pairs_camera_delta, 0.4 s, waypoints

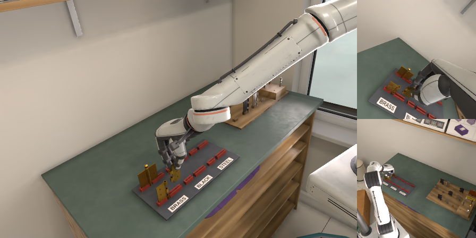R -14 142 825, 7 82 57, -70 -37 61, 0, tips 21 56 176, 33 74 178, 9 75 177, -15 61 80, -31 59 72. Base. Camera 671, -11 -85 -51

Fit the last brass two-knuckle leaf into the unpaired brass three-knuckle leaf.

position x=-5 y=+22 z=+2 rotation rx=-0.4 ry=-0.3 rz=+0.2 grip=+1 thumb thumb_x=+2 thumb_y=+18 thumb_z=-7 index index_x=-2 index_y=-9 index_z=-3 middle middle_x=-1 middle_y=-8 middle_z=-4 ring ring_x=+0 ring_y=+0 ring_z=+0 little little_x=+1 little_y=+0 little_z=+0 | base forward=+0 left=+0 turn_left=+0.0
